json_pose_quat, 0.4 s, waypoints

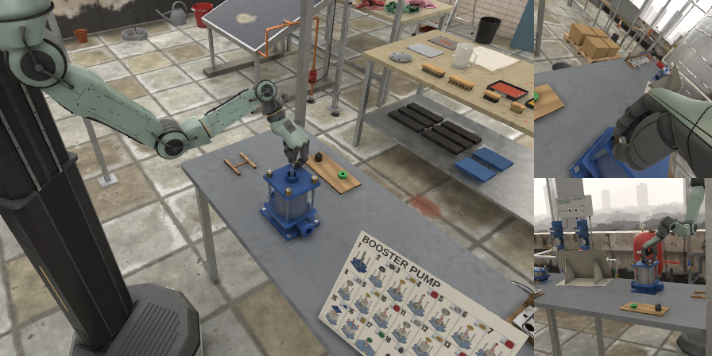R 593 419 213, 0 0 -100, 92 -38 1, 9, tips 19 42 148, 32 69 150, 8 71 150, -13 52 67. Base. Camera 850 -625 1049, -25 72 -65, 95 33 0
{"arm": {"position": [0.593, 0.419, 0.213], "rotation": [0.002, 0.831, 0.557, 0.002], "gripper": 0.009, "thumb": [0.019, 0.042, 0.148], "index": [0.032, 0.069, 0.150], "middle": [0.008, 0.071, 0.150], "ring": [-0.013, 0.052, 0.067]}, "base": [0.000, 0.000, 0.000]}

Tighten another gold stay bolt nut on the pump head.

{"arm": {"position": [0.592, 0.417, 0.212], "rotation": [0.001, 0.831, 0.557, 0.000], "gripper": 0.011, "thumb": [0.019, 0.041, 0.148], "index": [0.032, 0.070, 0.150], "middle": [0.008, 0.072, 0.150], "ring": [-0.013, 0.051, 0.067]}}
